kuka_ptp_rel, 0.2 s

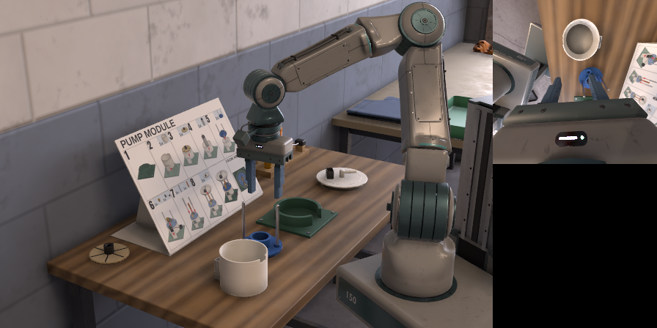R joints -48 -36 -75 127 -37 70 -41, 271 -255 210, -1 0 -100, 54 -84 -1, 53. Torso joints 527. Base. Camera 949 901 808, -45 -81 -37, -88 48 -1

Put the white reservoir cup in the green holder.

PTP_REL {A1 -4.57, A2 -1.11, A3 -1.87, A4 3.61, A5 -2.71, A6 -2.77, A7 -2.45}
GRIP(43.0)
